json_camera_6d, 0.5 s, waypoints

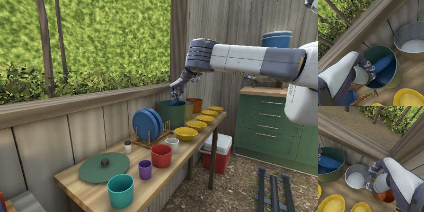R 263 -187 1099, -14 99 2, -83 -13 55, 20, tips 15 29 125, 24 65 126, 6 64 125, -10 40 67, -21 39 60. L 114 -43 932, 1 97 23, 77 14 -62, 0, tips 16 -39 124, 24 -50 126, 7 -52 126, -11 -43 56, -22 -42 51. Base. Camera 362, 0 -97 -24
{"right": {"position": [0.263, -0.187, 1.099], "rotation": [-0.546, -0.061, -0.835, -0.825, -0.130, 0.549], "gripper": 0.020, "thumb": [0.015, 0.029, 0.125], "index": [0.024, 0.065, 0.126], "middle": [0.006, 0.064, 0.125], "ring": [-0.010, 0.040, 0.067], "little": [-0.021, 0.039, 0.060]}, "left": {"position": [0.114, -0.043, 0.932], "rotation": [0.633, -0.181, 0.753, 0.774, 0.142, -0.617], "gripper": 0.000, "thumb": [0.016, -0.039, 0.124], "index": [0.024, -0.050, 0.126], "middle": [0.007, -0.052, 0.126], "ring": [-0.011, -0.043, 0.056], "little": [-0.022, -0.042, 0.051]}, "base": [0.000, 0.000, 0.000]}

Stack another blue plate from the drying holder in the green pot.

{"right": {"position": [0.264, -0.187, 1.098], "rotation": [-0.546, -0.061, -0.835, -0.826, -0.130, 0.549], "gripper": 0.020, "thumb": [0.015, 0.029, 0.125], "index": [0.024, 0.064, 0.125], "middle": [0.006, 0.064, 0.126], "ring": [-0.010, 0.040, 0.066], "little": [-0.022, 0.039, 0.060]}, "left": {"position": [0.124, 0.026, 0.943], "rotation": [0.633, -0.177, 0.753, 0.765, -0.001, -0.644], "gripper": 0.000, "thumb": [0.018, -0.058, 0.117], "index": [0.021, -0.040, 0.122], "middle": [0.005, -0.041, 0.120], "ring": [-0.010, -0.043, 0.056], "little": [-0.022, -0.041, 0.051]}, "base": [0.000, 0.001, 0.000]}
